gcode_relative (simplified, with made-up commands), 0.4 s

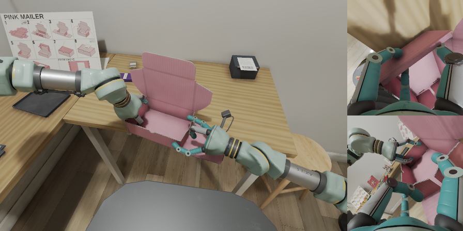R 445 29 891, 35 94 -3, 15 -9 -98, 89, tips 0 27 99, 63 31 148, -52 30 146. L 514 209 837, 35 -9 -93, 90 -24 36, 45, tips 0 71 148, 21 -3 144, 0 0 139. Base. Head 8 48. Camera 100 9 1337, 66 9 -74, 14 -99 0

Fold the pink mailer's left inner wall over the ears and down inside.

T1 G91 G1 X-0.5 Y-0.2 Z0.2 A0.0 B0.0 C0.0 S97.5
T1 M100 (thumb) 0.0 -0.2 -0.6
T1 M100 (index) 4.1 2.4 -2.2
T1 M100 (middle) 0.5 1.0 1.3
T2 G91 G1 X-0.1 Y0.0 Z-0.8 A0.2 B0.6 C-0.2 S30.6
T2 M100 (thumb) 0.0 7.2 -7.3
T2 M100 (middle) -5.2 0.3 5.2
